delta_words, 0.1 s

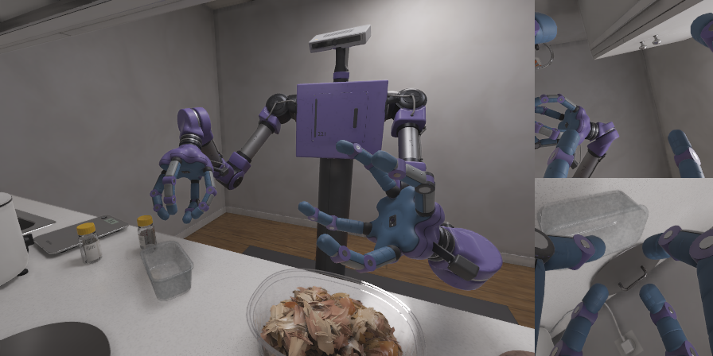R -214 228 553, 0 76 -65, -11 -64 -76, 56, tips 0 -38 179, 38 0 179, 0 38 179, -37 0 179. L 109 116 364, -86 -50 -7, 41 -61 -68, 159, tips 0 89 179, 89 0 179, 0 -90 179, -90 0 179. Camera 380, 0 25 97, 100 1 0

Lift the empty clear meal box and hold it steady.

R right 4 down 31 tipaway 6 ccw 2 tipright 2 close 1t500500499i500500500m500500500r499500500 L right 1 tipaway 0 open 1t500500500i500500500m500500500r500500500
